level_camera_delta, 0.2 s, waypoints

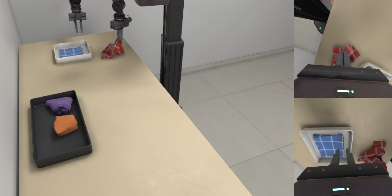R -466 671 1679, 5 97 -25, 92 5 39, 20. L -174 665 1548, -3 100 2, -72 0 -69, 2. Base. Camera 803, 0 60 80, 100 0 0

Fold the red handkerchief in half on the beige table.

R500500500 L491470492500505500501 B500500500
